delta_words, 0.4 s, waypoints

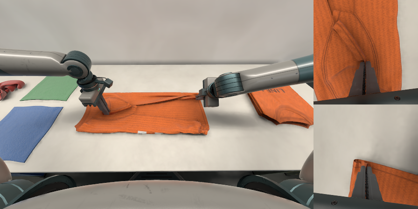R 244 460 407, 0 85 53, 0 53 -85, 3. L -260 452 303, 0 100 -5, -1 -5 -100, 4. Base. Head 0 52. Camera 1289, 0 79 61, 100 0 0

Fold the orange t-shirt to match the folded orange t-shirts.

R right 0 tipaway 0 open 19 L down 1 open 19
